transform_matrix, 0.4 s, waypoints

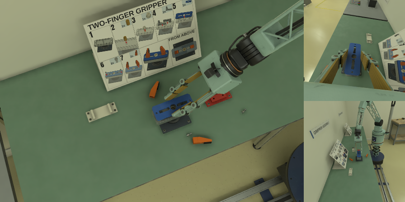R 844 327 129, 44 59 -68, 80 -60 0, 57. Base. Camera 680 740 1244, 20 -31 -93, -85 -52 -1
matrix: 0.404 0.803 0.437 0.844 0.545 -0.596 0.590 0.327 0.735 -0.001 -0.679 0.129; gripper: 0.057
base: 0.000 0.000 0.000

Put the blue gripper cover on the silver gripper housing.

matrix: 0.414 0.796 0.441 0.844 0.546 -0.605 0.579 0.327 0.728 0.001 -0.686 0.127; gripper: 0.047
